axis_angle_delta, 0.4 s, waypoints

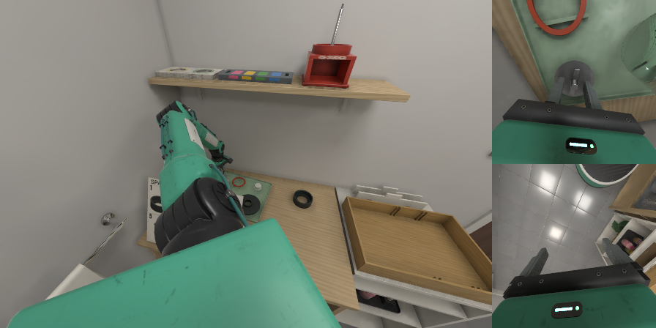R 442 -371 219, 0 0 -100, 0 100 0, 110. L 213 860 43, -1 0 -100, -89 -46 1, 38. Base. Head 68 39. Camera 85 82 749, 28 72 -63, 93 -37 0

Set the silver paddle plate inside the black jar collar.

right position: 0.0 -0.1 0.0; rotation: 0.72 -0.69 -0.01 0.1
left position: 0.0 -0.1 -0.5; rotation: -0.17 0.02 -0.98 0.2; gripper: 0.1
base: 0.0 0.0 -0.1
